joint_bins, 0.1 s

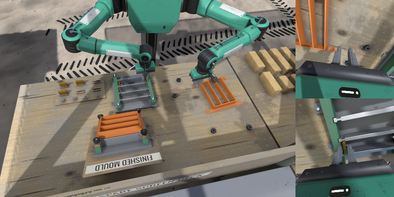R joints 90 28 -99 116 -94 83 -103, 471 -56 66, 0 -1 -100, 19 -98 1, 15. L joints 92 51 -93 109 91 -88 -105, 556 244 115, 0 0 -100, 29 -96 0, 19. Torso joints 607. Base. Camera 1189 -58 953, -54 2 -84, 1 100 1

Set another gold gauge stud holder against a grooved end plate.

128 128 128 128 128 128 128 52 128 128 128 128 128 128 128 43 128 128 128 128
